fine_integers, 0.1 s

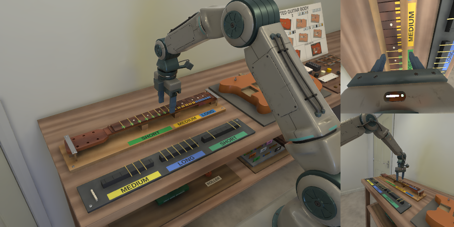R 662 9 72, 1 0 -100, -100 -1 -1, 65. Base. Camera -46 468 650, 67 -45 -59, -54 -84 3
66229,930,7234,-22245,22133,-100,6523,0,0,0

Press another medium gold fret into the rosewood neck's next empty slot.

63499,4824,8022,-22248,22141,-108,6523,-3,0,-1
